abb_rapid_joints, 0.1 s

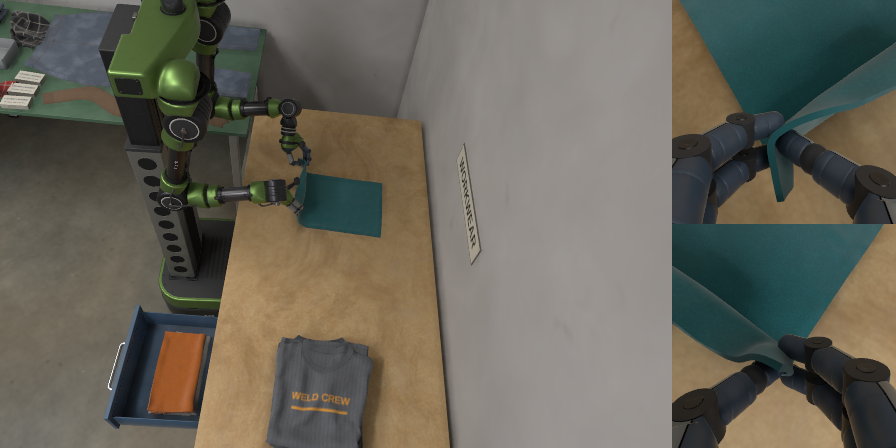R joints 1 -21 125 39 -99 49, 402 -141 904, 52 13 -85, 54 -81 21, 0, tips 0 -6 145, 12 5 147, -12 4 147. L joints -9 -15 120 39 -100 51, 421 81 904, 49 -21 -85, -67 -72 -21, 0, tips 0 3 141, 12 -8 145, -12 -6 144. Torso joints 683. Base. Camera 383 -1261 2432, 9 56 -82, 99 -1 10
T_ROB_R: MoveAbsJ [1.4,-20.6,124.7,39.0,-99.2,49.4], vmax, fine, tool0;
T_ROB_R: g_MoveTo 0.0;
T_ROB_R: Set_thumb [0.0,-6.4,145.5];
T_ROB_R: Set_index [11.5,4.8,147.5];
T_ROB_R: Set_middle [-11.5,3.9,146.6];
T_ROB_L: MoveAbsJ [-8.8,-14.7,120.3,38.9,-99.7,51.0], vmax, fine, tool0;
T_ROB_L: g_MoveTo 0.0;
T_ROB_L: Set_thumb [0.0,3.3,140.9];
T_ROB_L: Set_index [11.5,-8.4,144.7];
T_ROB_L: Set_middle [-11.5,-6.4,144.4];
Set_torso [683.3];
Set_base [0.0,0.0,0.0];

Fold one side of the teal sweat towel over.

T_ROB_R: MoveAbsJ [3.0,-15.0,121.3,42.4,-102.2,56.1], vmax, fine, tool0;
T_ROB_R: Set_thumb [0.0,22.0,127.7];
T_ROB_R: Set_index [11.5,-19.1,133.2];
T_ROB_R: Set_middle [-11.5,-18.0,134.7];
T_ROB_L: MoveAbsJ [-7.3,-8.5,115.7,41.8,-103.6,54.5], vmax, fine, tool0;
T_ROB_L: Set_thumb [0.0,-13.9,130.5];
T_ROB_L: Set_index [11.5,8.5,136.7];
T_ROB_L: Set_middle [-11.5,8.6,137.0];
